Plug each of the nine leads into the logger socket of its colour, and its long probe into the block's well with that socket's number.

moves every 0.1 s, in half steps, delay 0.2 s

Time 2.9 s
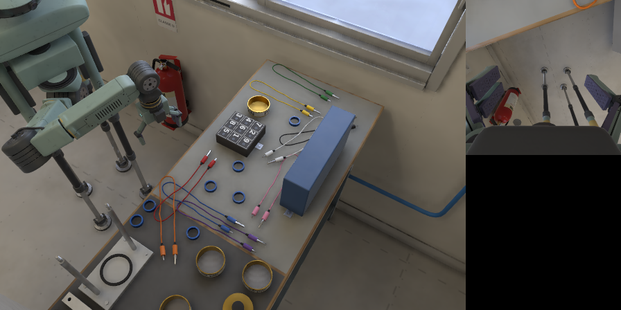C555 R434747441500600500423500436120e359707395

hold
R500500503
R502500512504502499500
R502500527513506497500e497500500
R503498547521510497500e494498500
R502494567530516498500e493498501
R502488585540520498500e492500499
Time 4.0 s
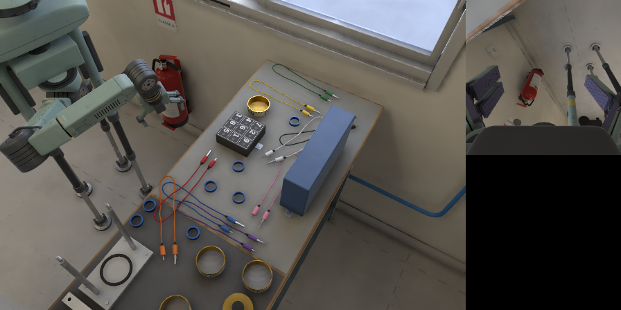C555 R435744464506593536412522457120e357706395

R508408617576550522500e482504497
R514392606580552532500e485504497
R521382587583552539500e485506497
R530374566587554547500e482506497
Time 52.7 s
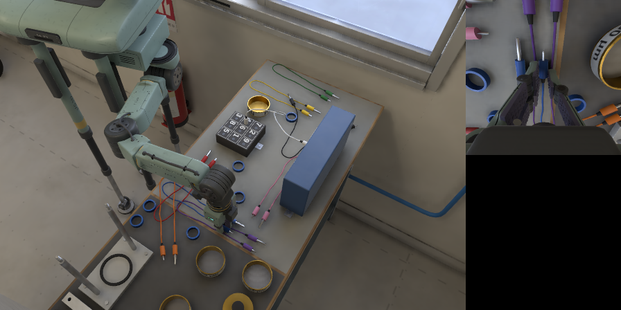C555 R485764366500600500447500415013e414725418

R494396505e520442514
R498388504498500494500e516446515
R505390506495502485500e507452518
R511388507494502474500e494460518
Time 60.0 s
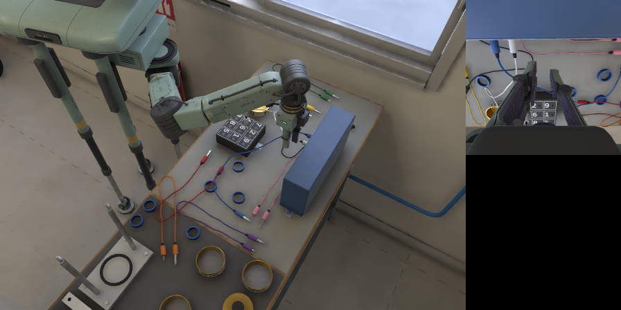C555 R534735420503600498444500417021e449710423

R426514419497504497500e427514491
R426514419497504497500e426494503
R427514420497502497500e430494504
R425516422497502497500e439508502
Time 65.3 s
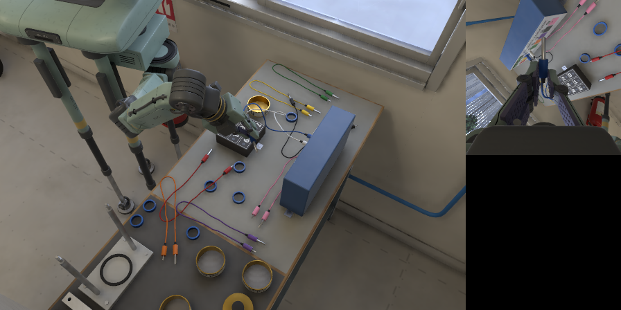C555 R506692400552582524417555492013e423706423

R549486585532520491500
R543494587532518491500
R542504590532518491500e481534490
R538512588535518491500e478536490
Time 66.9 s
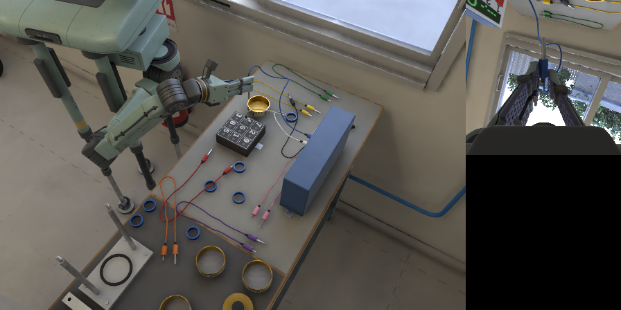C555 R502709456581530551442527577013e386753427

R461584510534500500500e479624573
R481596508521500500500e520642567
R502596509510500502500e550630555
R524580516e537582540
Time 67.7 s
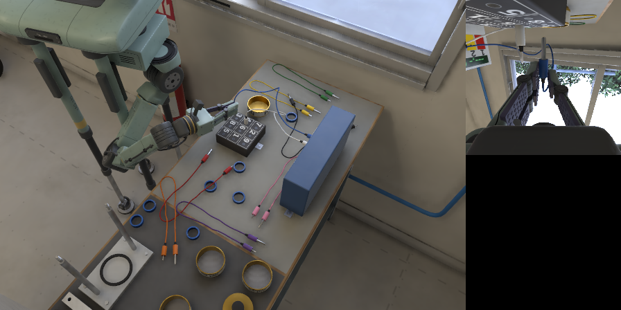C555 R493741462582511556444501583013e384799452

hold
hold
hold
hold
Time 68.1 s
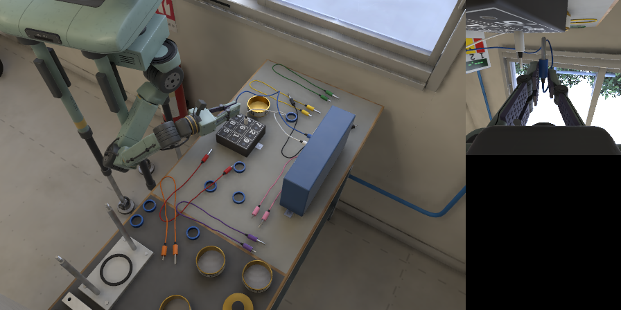C555 R494742462582512555444501583013e384799452

hold
hold
hold
hold
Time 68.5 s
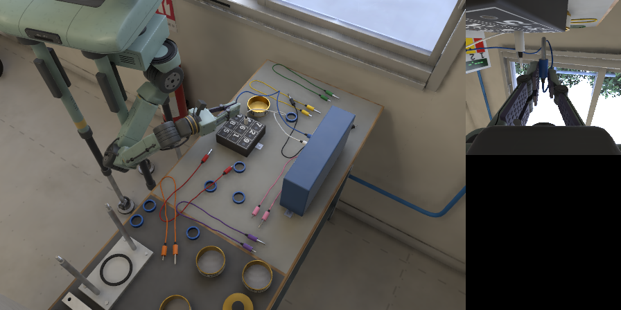C555 R494742462582512555444501583013e384799452

hold
Re514512501
Re534530503
Re548538504
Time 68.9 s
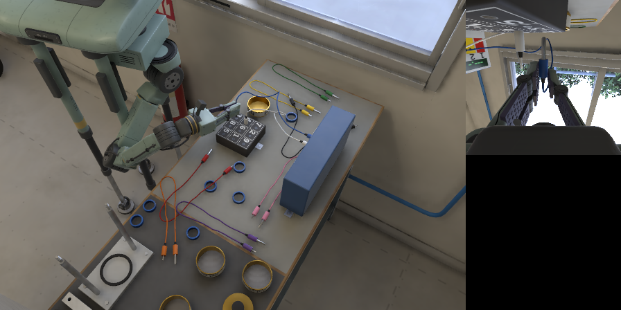C555 R494742462582512555444501583013e384799452

Re554538504
Re552534506
R500506500
R500510500
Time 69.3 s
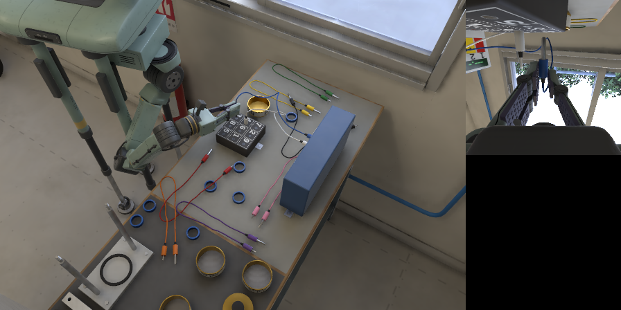C555 R493742462582512555444501583013e396808453

R499512498
R500516500
R500526500498500501500
R500534500
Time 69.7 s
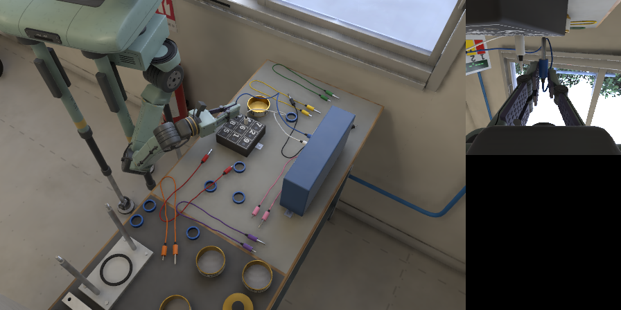C555 R493744462582512555444501583013e398811456

R500538500497500503500
R500540500497500505500
R500534500
R500518500
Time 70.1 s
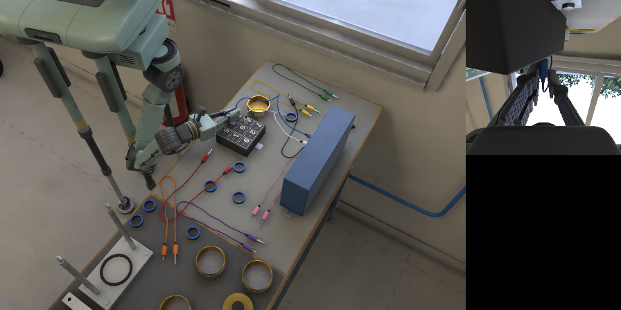C555 R493751462583512555444502583013e400816463

R502508499497498505500
R502500499500498503500
R500496500
hold
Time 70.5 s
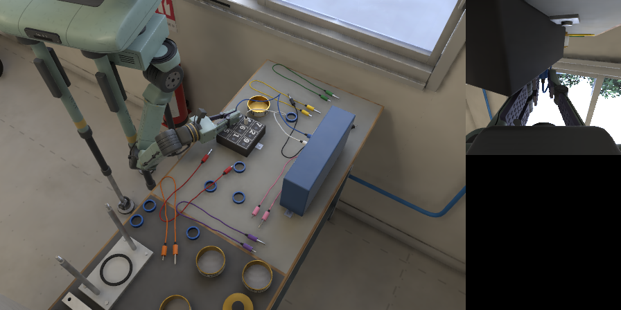C555 R493752462583511555444502583013e401817463

hold
R500496500500500500510
R500496500502500499508
hold
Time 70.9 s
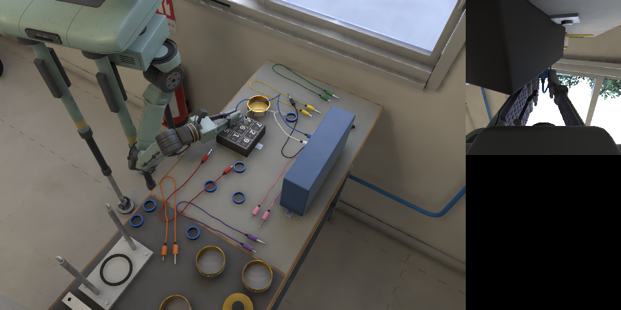C555 R493752462582513556444501583013e400816462

hold
R493494495
R481478487
R478460480493500501500
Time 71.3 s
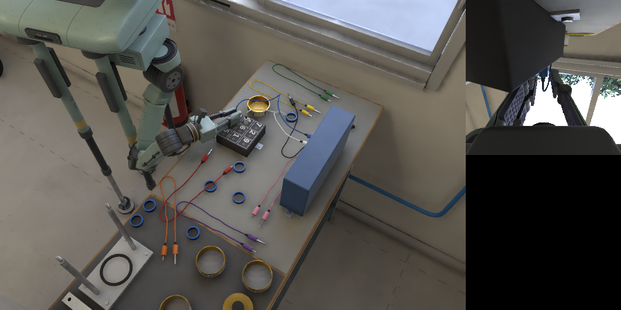C555 R493751462582512556444501583021e400816462

R487444479480500501500
R499436480469496500500
R504434480464494501500
R506438476463494500500
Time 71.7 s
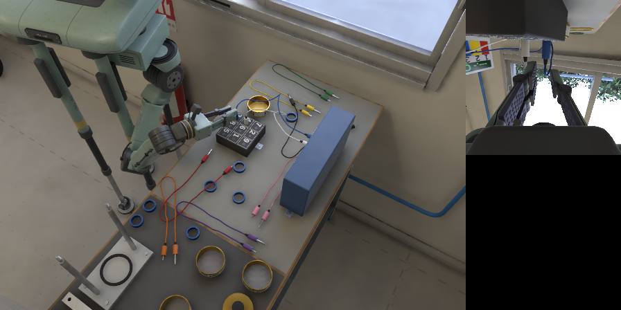C555 R490741458582518554444509582021e394802447

R507444468463492500500
R511456457463492500500
R516472445464490501500e515426453
R519488436464490501500e520436462
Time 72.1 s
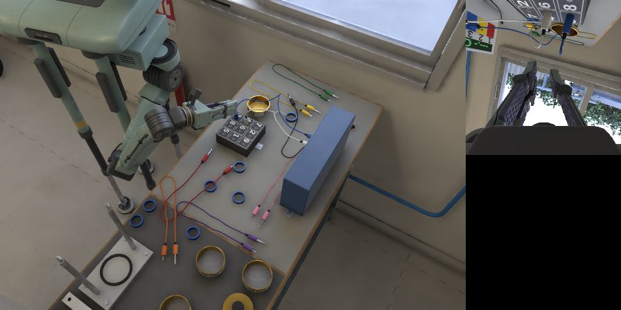C555 R491728452579534552439530573021e395781431

R521498435464488501500e524448469
R521506435464488501500
R520510433466486503500
R520510433467486504500
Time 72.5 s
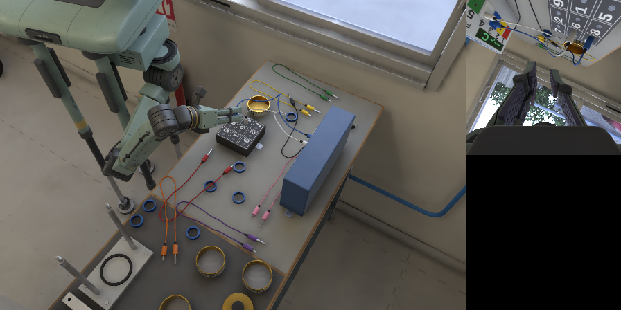C555 R495726438574548547433547557021e400769424

R521508435467484504500
R519508436465484506500
R520508433465482506500e525448484
R520508433468482506500e511436488
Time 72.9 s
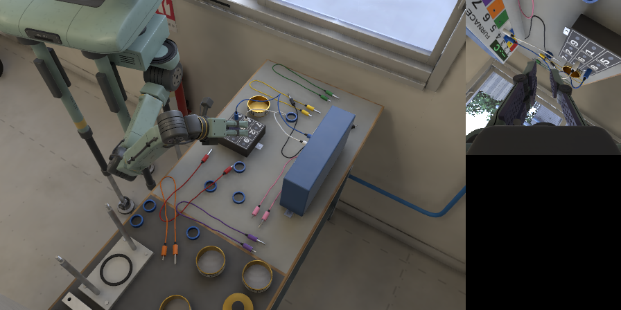C555 R499728426568560543426556538021e406762420

R520508433468482506500e501420492
R518508435468480506500e505424493
R518508432470478507500e517426496
R520510431468478509500e526428496
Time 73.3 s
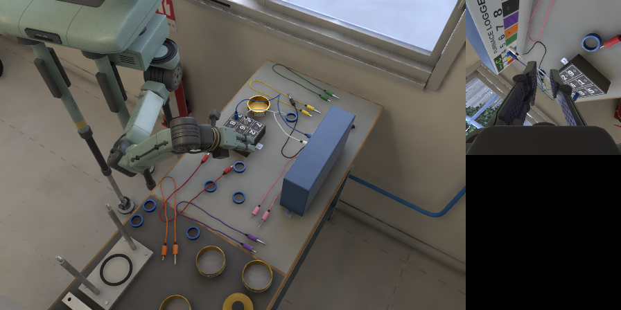C555 R504729409558574535420559509021e410744417

R520510433470478507500e524430501
R517508433471478509500e531436502
R513510431472476511500e539446503
R508514433475476511500e541448505
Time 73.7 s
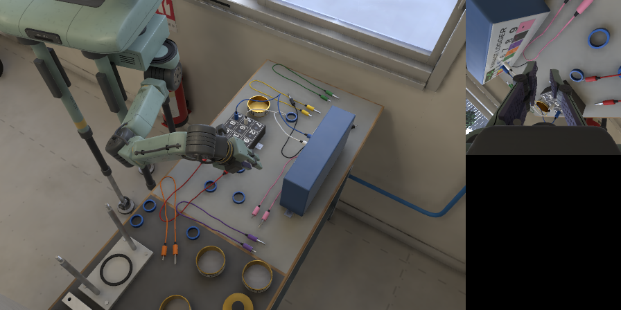C555 R508731395547584527417553482021e416729417

R500516432475476511500e536454506
R493518430473474512500e541468505
R489520431475472514500e539478506
R485522434478472514500
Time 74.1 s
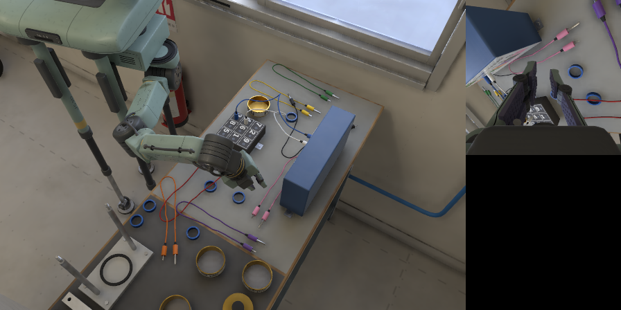C555 R509734380536592519419540457021e426720418

R483522433478472514500
R482524436479472515500
R482526436479472515500
R482532439480472517500
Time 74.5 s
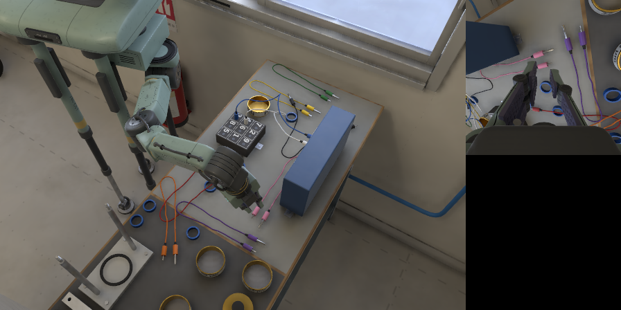C555 R506738366523597510428524435021e436716419

R483540446482472518500
R490550461485476516500
R496562480489484512500
R498556494492492506500e472522489
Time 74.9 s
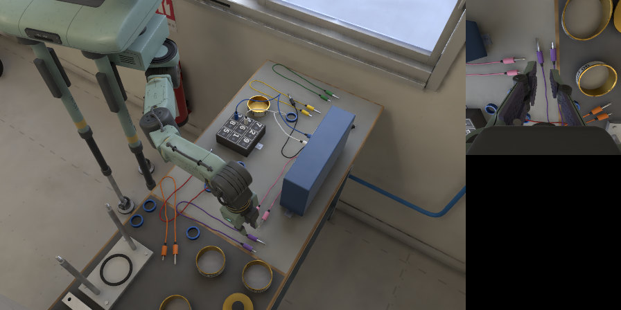C555 R502744355511599501440508420021e443716420

R499530498
hold
hold
hold
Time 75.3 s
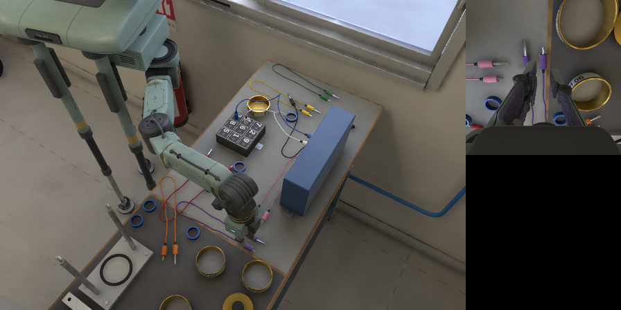C555 R502754352506600496446500416021e440720418

R497526500500498500500
R497548500500496500500
R497554500
R501542502
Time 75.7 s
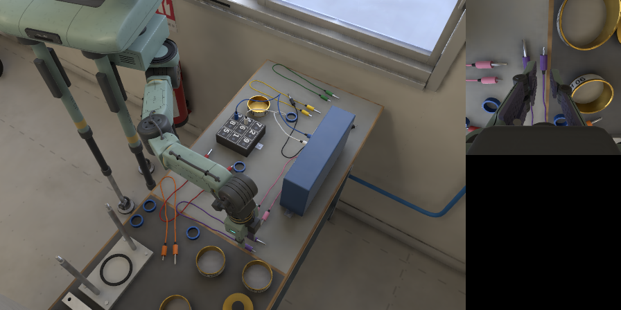C555 R501759352506600496447500415021e438723417

R500526500
R500514500
hold
R500502500
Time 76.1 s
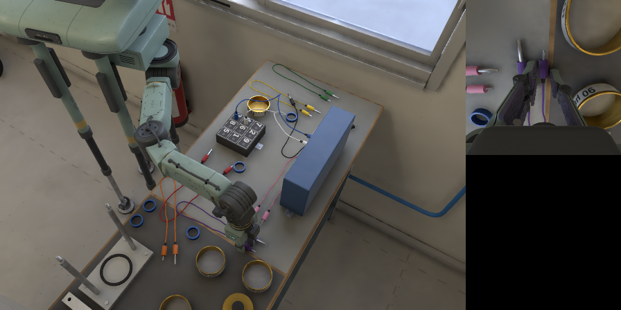C555 R501765352506600496448500415021e436727416

hold
R500502500500500500479
hold
hold
hold
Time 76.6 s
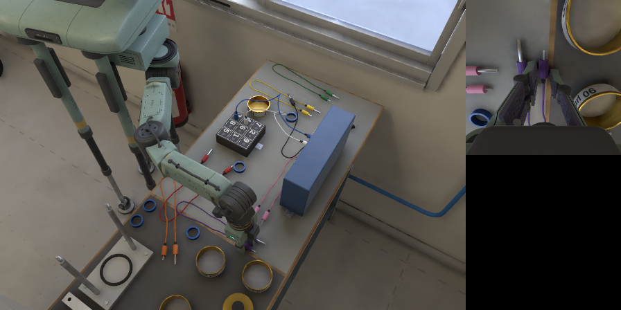C555 R501765352506600497448500415014e436727416

hold
hold
hold
hold
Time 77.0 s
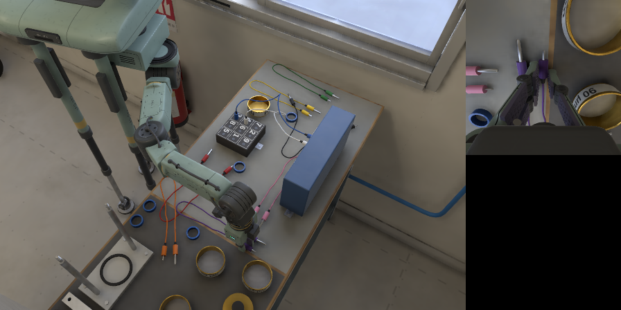C555 R501765352506600497448500415013e436727416

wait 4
R500502500
hold
hold
R498468501
R495430504
R494402505e524442516
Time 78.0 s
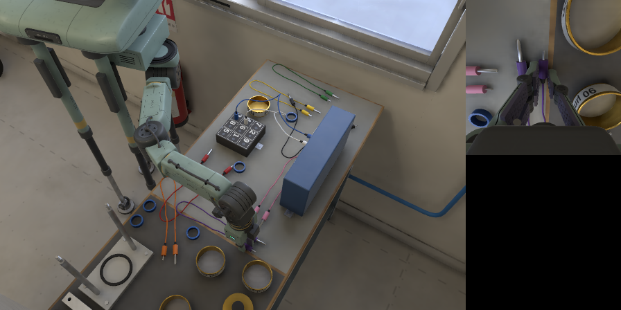C555 R501765352506600496448500415012e436727416

R495392510e528436521
R497390518500500494500e513444521
R499396530497500487500e482454513
R501398538495500478500e452464509
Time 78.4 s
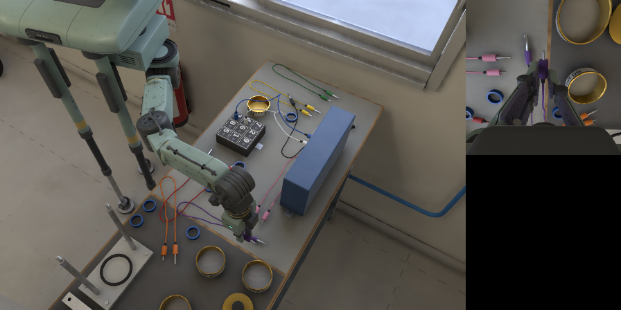C555 R500746353506600496447500415012e440716419

R506400547494500471500e434472509
R506404550494500468500
R506402550494500468500
R510406552495500470500
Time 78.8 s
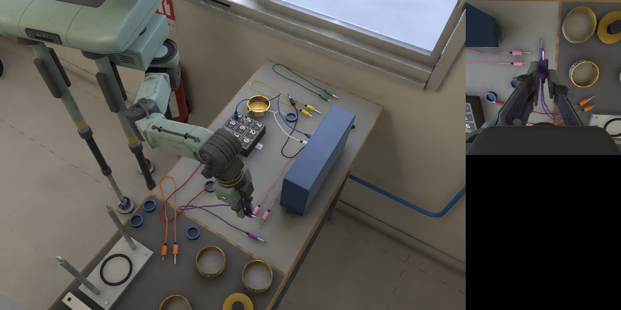C555 R501724361521597492448505415012e431708422

R515414558495500470500e457486511
R530442572497500479500e468486509
R544472586499500490500e485494505
R557498591500500500500e501496502
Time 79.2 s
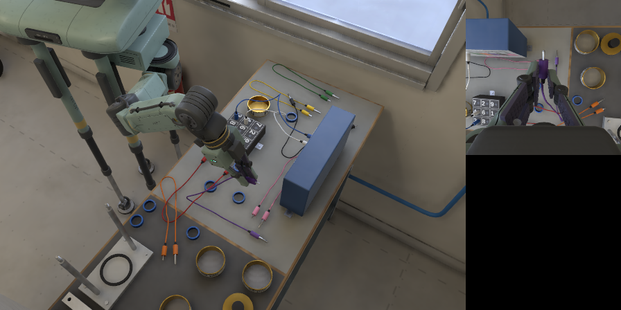C555 R503703373543590488450512415012e420705424

R559516591501500504500e519504494
R557528588504500507500e530506493
R554540582505500512500e536502496
R543564566507500520500e541500496
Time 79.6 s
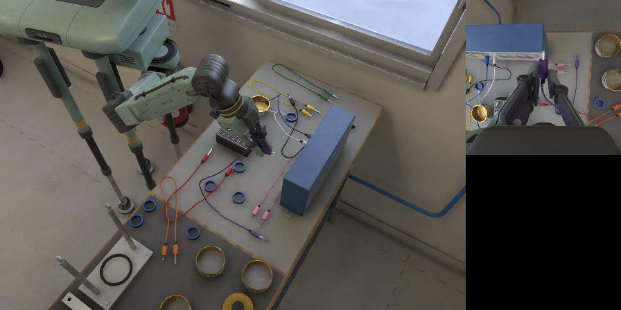C555 R514701393545588487449513415012e420704424

R533586551508500528500e543506495
R523598533509500532500e546512492
R518604527509500535500e549518493
R518606524507500533500e549522493
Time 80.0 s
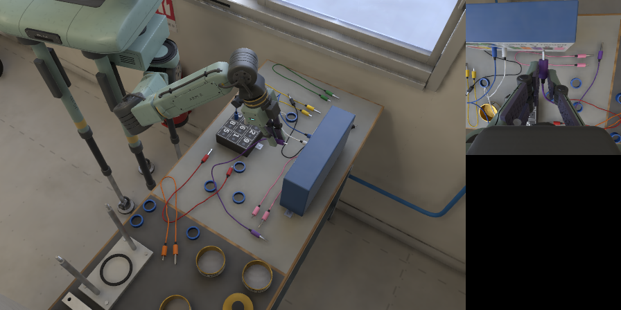C555 R523715408532594490447509415012e428705423

R518604521506500529500e548528491
R524584506503500516500e538528492
R526558491501500504500e526526494
R518532490e513516497
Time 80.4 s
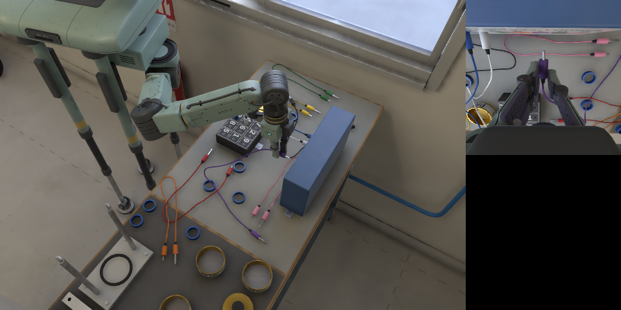C555 R528740413506600496446500416012e440711421

hold
hold
hold
hold
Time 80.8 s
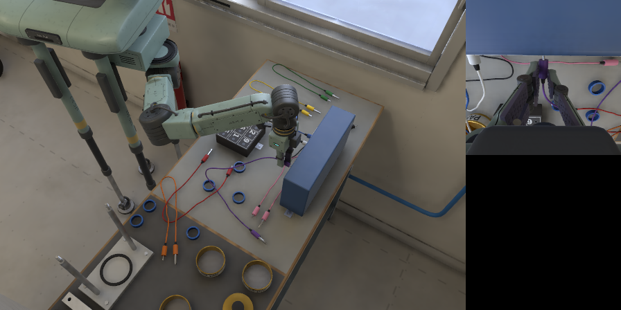C555 R531746412506600497446500416012e442713421

hold
R505500496
R510500494
R513500491
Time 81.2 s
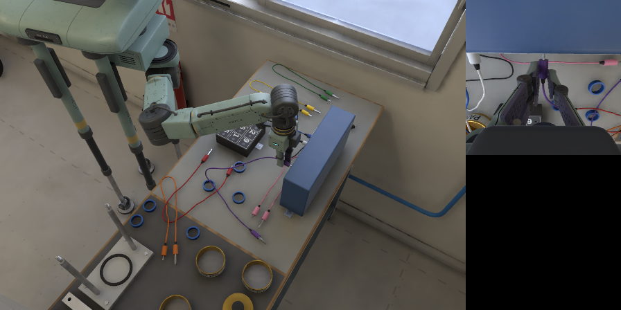C555 R531746412506600496446500416012e442713421

R513500491
R515500490499500498500
R518500487497500497500
R521500485
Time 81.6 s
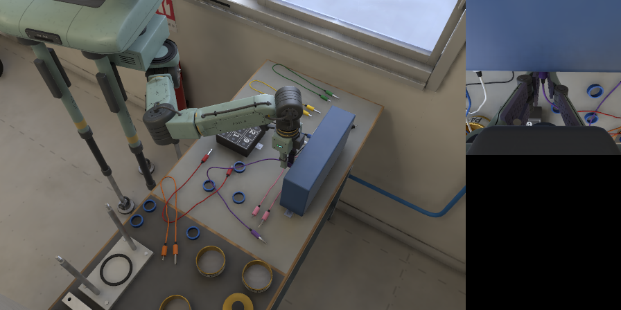C555 R534746410506600497446500416012e445713421

R522500486498500494500
R518500487
R515500490
R506500495497502497500
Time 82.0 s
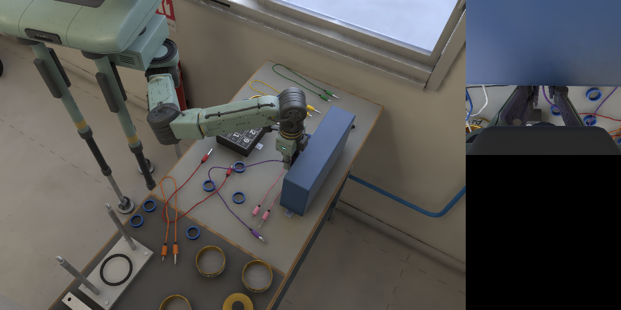C555 R536746409506600497447500415012e448714421

R500500500499502498500
R498500501
hold
hold
